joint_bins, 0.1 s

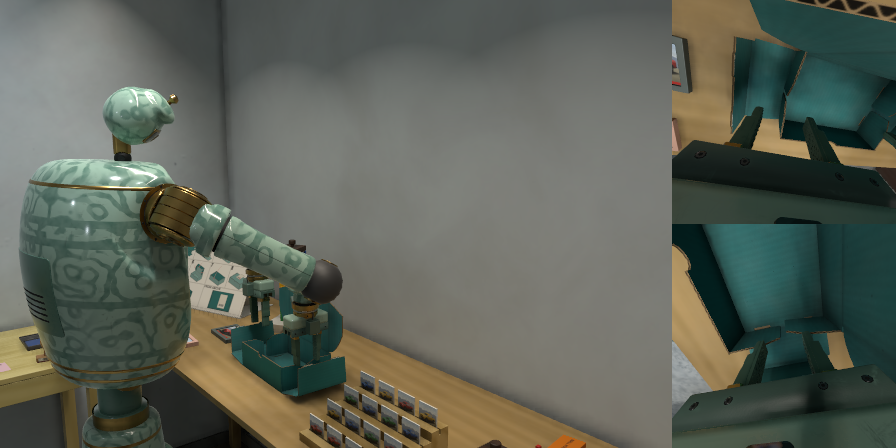R joints 61 36 -84 95 89 -94 8, 433 -168 839, 1 0 -100, 99 -16 1, 49. L joints 71 22 -89 83 101 -91 80, 465 71 879, -5 -9 -99, -15 -98 10, 57. Torso joints 389. Base. Camera -571 -1318 1459, 69 71 -17, 72 -70 -1

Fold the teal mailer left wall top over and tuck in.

128 128 128 128 128 128 128 117 124 136 137 126 136 136 109 225 128 128 128 128
